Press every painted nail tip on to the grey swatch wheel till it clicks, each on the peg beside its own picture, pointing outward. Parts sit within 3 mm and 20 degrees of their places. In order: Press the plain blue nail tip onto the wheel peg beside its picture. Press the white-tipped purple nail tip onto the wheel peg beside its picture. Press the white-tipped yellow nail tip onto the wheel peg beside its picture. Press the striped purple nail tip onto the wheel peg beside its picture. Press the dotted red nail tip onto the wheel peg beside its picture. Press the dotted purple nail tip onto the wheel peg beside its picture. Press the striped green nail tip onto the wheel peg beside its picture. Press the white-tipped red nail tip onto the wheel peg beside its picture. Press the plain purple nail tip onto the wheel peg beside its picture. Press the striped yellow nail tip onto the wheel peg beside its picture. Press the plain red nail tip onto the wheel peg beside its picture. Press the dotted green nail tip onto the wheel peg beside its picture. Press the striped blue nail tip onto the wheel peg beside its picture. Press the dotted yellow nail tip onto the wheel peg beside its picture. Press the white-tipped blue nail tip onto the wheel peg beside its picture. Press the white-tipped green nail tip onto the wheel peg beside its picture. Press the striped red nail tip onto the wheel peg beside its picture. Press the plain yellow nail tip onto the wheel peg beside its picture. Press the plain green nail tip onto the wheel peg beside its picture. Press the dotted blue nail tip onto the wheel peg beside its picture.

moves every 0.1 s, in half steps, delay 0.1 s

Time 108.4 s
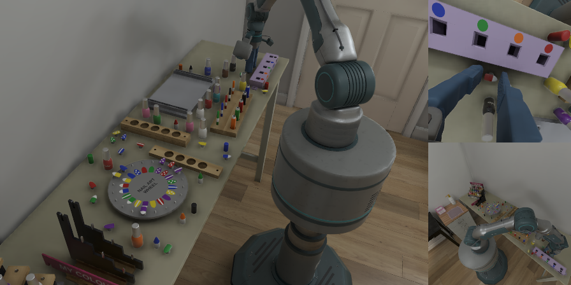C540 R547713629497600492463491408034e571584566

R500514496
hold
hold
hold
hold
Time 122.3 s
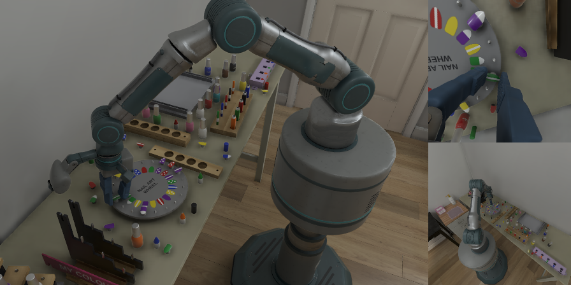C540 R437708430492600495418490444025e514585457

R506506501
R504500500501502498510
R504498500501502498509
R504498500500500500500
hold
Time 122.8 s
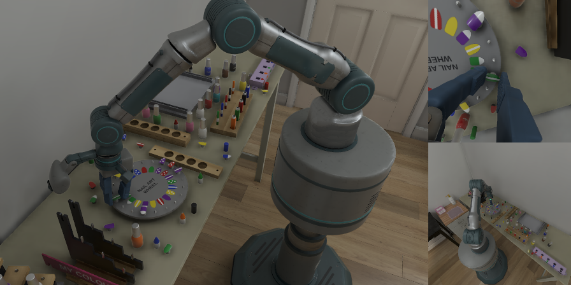C540 R437708430493600495418491444033e514585457

hold
hold
hold
R503492499
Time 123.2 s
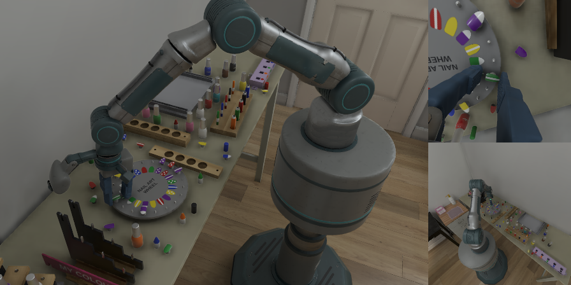C540 R437708430492600495418491444034e514585457

R501488498
R501480498
R504474506500502500500
R517470530501510498500
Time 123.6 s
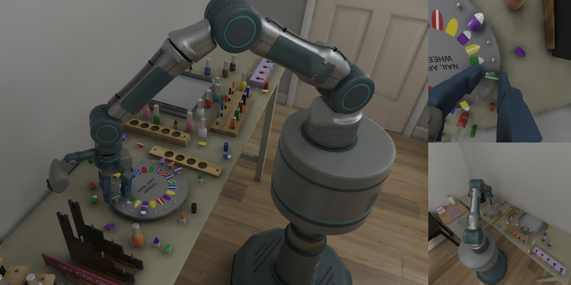C540 R437706430493600495418491444034e515584457

R531472558501520498492
R545476584501530498500
R554482599502536496500
R556486607504540495500
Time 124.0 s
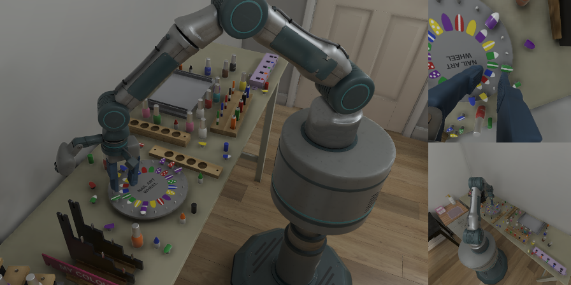C540 R442701440493600496411492455027e519577463

R556488607504540495500
R557488605503538497500
R559488606503538497500
R558486608505538498500
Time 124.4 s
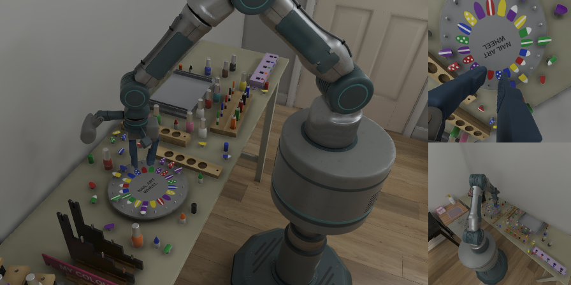C540 R453699462495600499402495481026e524567473

R558486608506538496500
R559488606505538498500
R561488607503540497500
R560486609505538498500
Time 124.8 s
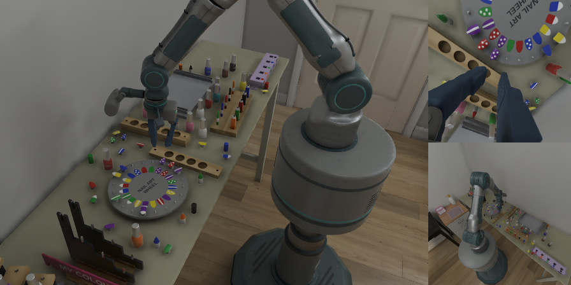C540 R465697484496600503400496508026e530561483

R558486608505538498500
R559488606505538498500
R561488607507540499500
R561488607507538499500
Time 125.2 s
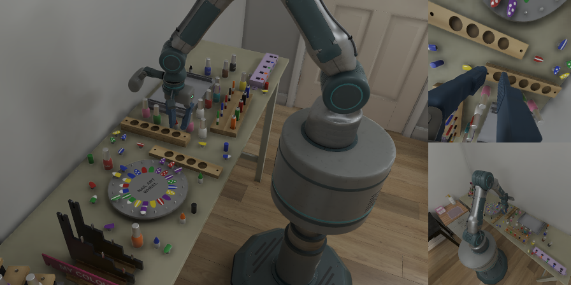C540 R477695506498600505406497535026e537556494

R561488607506538501500
R561490607506538501500
R563492608506538501500
R561492607506538501500
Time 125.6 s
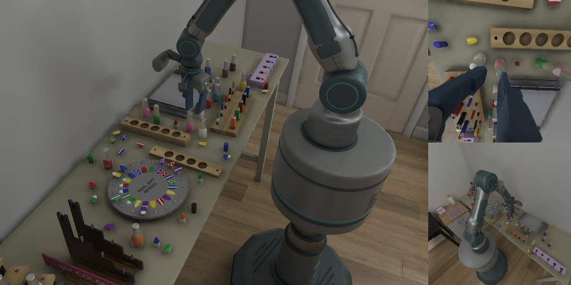C540 R489693528500600509420495559026e544553503

R561494607506540501500
R561494607508540502500
R561494607508538502500
R561494607508538502500
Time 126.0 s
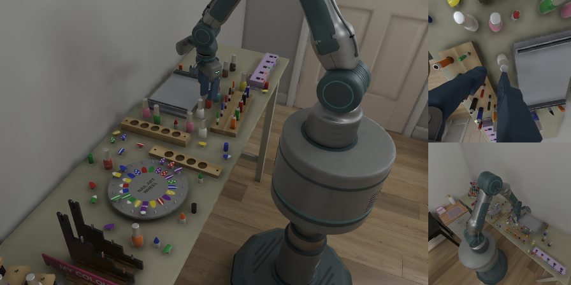C540 R501692550502599512440492579026e550552513

R561494607508538502500
R562494605508538502500
R562492605508538502500
R562492605510538502500
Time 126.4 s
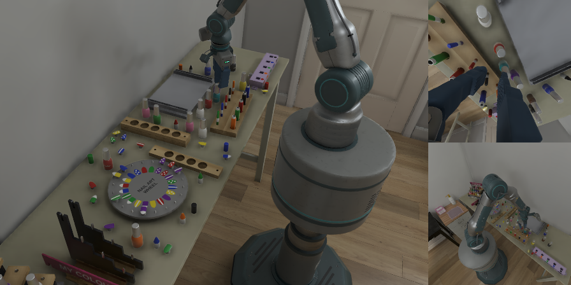C540 R516691574504599515466487593026e557553524

R562494605510538502500
R562494605509538504500
R562496605509538504500
R563498603509538504500
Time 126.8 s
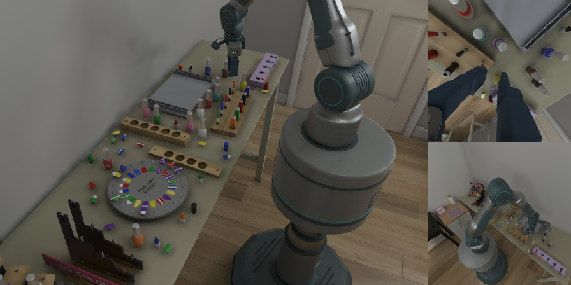C540 R527691593505598518490482598026e561555531

R559502602509538504500
R556518594509534504500
R551538585509530504500
R542562572507526503500
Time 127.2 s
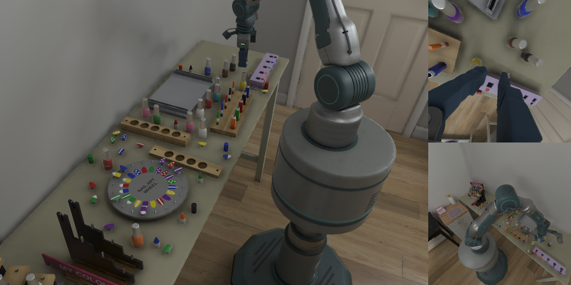C540 R541693615507597522519477596026e567562545

R534576560507522503500
R522572539506514501500
R512554521504508500500
R503526508
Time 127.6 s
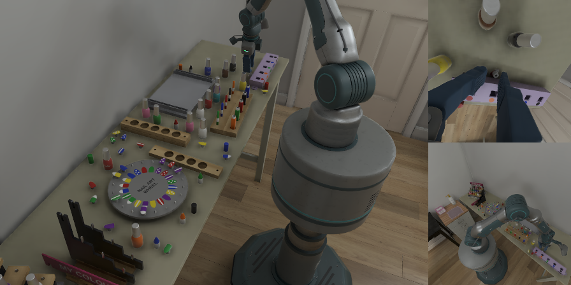C540 R547706626508597523532475591026e566570554

R501508503
hold
hold
hold
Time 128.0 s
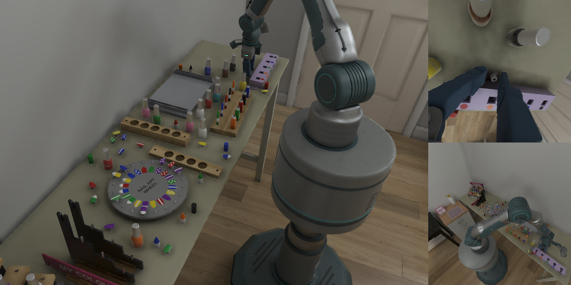C540 R547710627509597524533474591026e566573557

hold
R497496497
hold
R498498495
R500498496
hold
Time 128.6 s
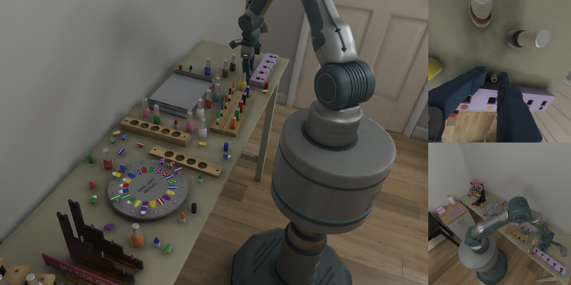C540 R547710627509597524533474591026e566573556

hold
R504508502500508500500
R506518507500516500500
R506524507
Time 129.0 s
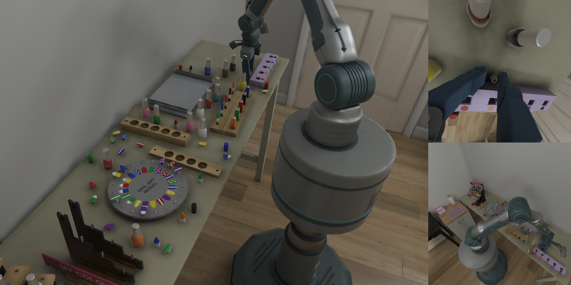C540 R547711627510597524536474590026e565574557

R505520504
R503514499502502501500
R500508496
hold
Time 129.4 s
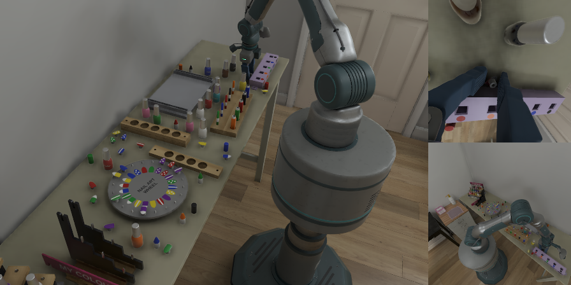C540 R548716628510597523540474588026e565578560

R500500496500500500484
hold
hold
hold
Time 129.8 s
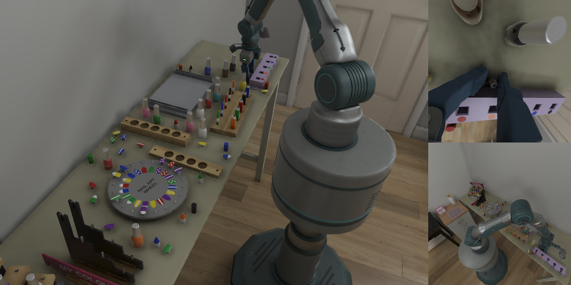C540 R548716628510597523540474588018e565578560

hold
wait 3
R501496498
R500486496500498500500
R492458483498492499500
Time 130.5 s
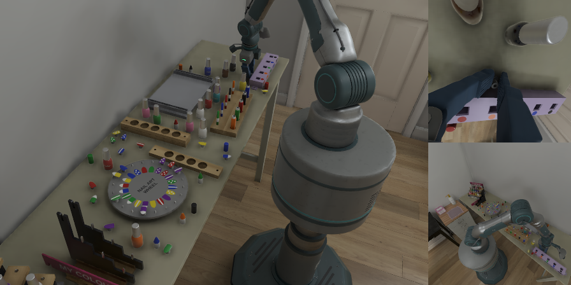C540 R548716628510597523540474588012e564578560

R482430468497482497500
R469422444492470494500
R460428424488460492500
R454440413486454492500
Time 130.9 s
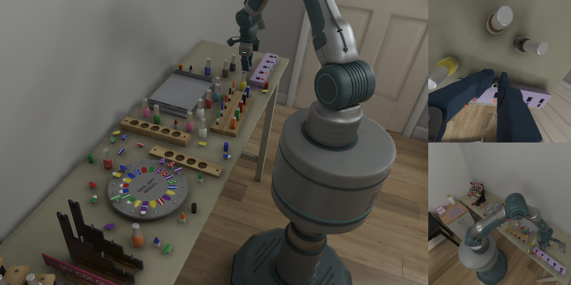C540 R543703620510597522525477594012e565569552

R450448407486450492500
R445466400486446492500
R443480395485442493500
R443492390485442495500
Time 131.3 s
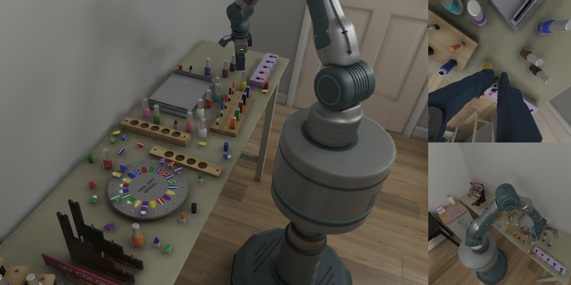C540 R533694601509598517488484598012e562560539

R443494390485442495500
R442496387485442495500
R442498387485440495500
R442500386486440498500
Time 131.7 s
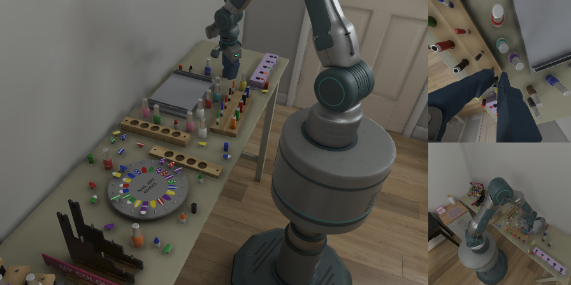C540 R521693579508599511449494586012e557555529

R444502386485440500500
R444502386485440500500
R445500385485440500500
R445500385486442502500
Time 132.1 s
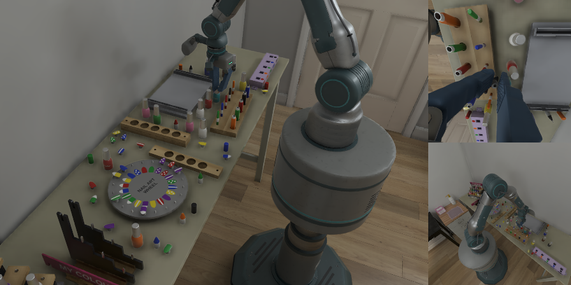C540 R509694556506600505418502557012e552554520

R445500385486442502500
R447500385487440505500
R447500385487440505500
R449500384487440505500
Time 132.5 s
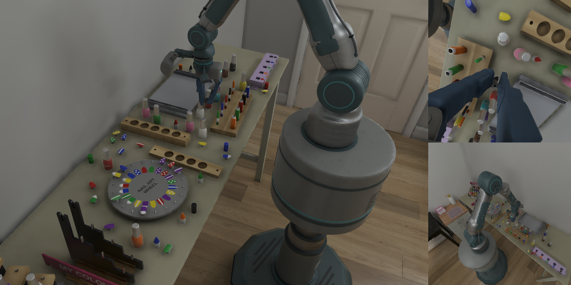C540 R498694533504600499402504517012e547553510

R449502384487440505500
R449504384486440507500
R451508385488442508500
R453508386487442509500
